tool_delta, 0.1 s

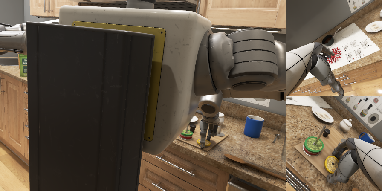R 304 406 911, 1 100 0, 47 -1 88, 67, tips 12 10 134, 26 93 135, 6 92 135, -11 43 71. L -223 147 1147, 0 100 0, -46 0 -89, 104, tips 9 10 133, 25 -112 135, 6 -113 135, -11 -113 131. Base. Camera 424, 3 25 97, 99 -10 0

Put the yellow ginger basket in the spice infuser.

R500500501500500500492t501505500i500494500m500495500r500500499 L500500500 B500500500
